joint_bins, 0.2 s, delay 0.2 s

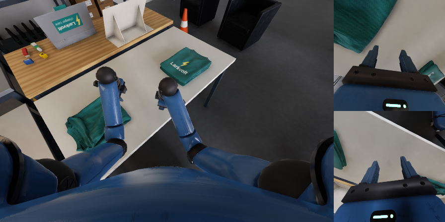R joints -31 19 113 -3 -113 -48, 502 23 131, 29 12 -95, -94 24 -25, 60. L joints 6 19 113 -1 -115 -110, 561 265 133, 29 4 -95, 93 -24 28, 60. Torso joints 627. Base. Head 0 60. Camera 97 0 736, 50 0 -87, 0 -100 0

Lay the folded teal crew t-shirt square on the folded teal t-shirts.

120 134 118 135 131 151 164 133 137 112 125 127 108 162 128 128 128 128 128 128
